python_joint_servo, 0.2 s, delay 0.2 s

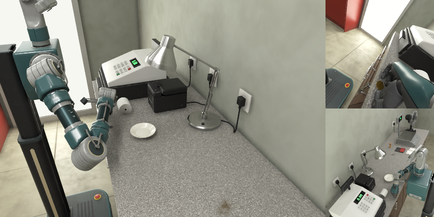R joints 24 47 -57 139 62 -71 -17, 242 -7 -4, -10 -1 -100, -1 100 -1, 20, tips 16 22 106, 17 72 107, 6 43 74, -10 40 66, -21 39 60. Torso joints 752. Camera 220 -1109 679, 26 82 -50, 95 -31 -2
arm.servo_j([0.416, 0.819, -0.987, 2.421, 1.091, -1.241, -0.291])
arm.gripper.move(0.020)
arm.move_thumb(0.016, 0.022, 0.106)
arm.move_index(0.017, 0.072, 0.107)
arm.move_middle(0.006, 0.043, 0.074)
arm.move_ring(-0.010, 0.040, 0.066)
arm.move_little(-0.021, 0.039, 0.060)
torso.move(0.752)

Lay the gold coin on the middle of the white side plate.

arm.servo_j([0.412, 0.822, -0.988, 2.417, 1.089, -1.235, -0.297])
arm.gripper.move(0.012)
arm.move_thumb(0.017, 0.027, 0.106)
arm.move_index(0.017, 0.065, 0.108)
arm.move_little(-0.021, 0.039, 0.059)
